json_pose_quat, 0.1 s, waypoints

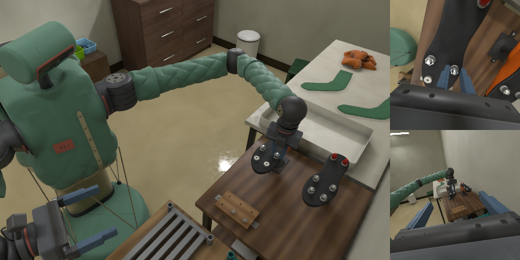R 621 -82 406, 17 98 -7, 98 -17 9, 110. L 678 533 170, 0 0 -100, 95 32 0, 24. Camera 969 -133 928, -54 48 -70, 66 75 1
{"right": {"position": [0.621, -0.082, 0.406], "rotation": [0.415, -0.540, -0.494, -0.540], "gripper": 0.110}, "left": {"position": [0.678, 0.533, 0.170], "rotation": [0.000, 0.584, 0.812, 0.000], "gripper": 0.024}}

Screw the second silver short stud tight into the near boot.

{"right": {"rotation": [0.415, -0.540, -0.494, -0.541]}, "left": {"position": [0.677, 0.532, 0.170], "rotation": [0.000, 0.518, 0.855, -0.001], "gripper": 0.007}}
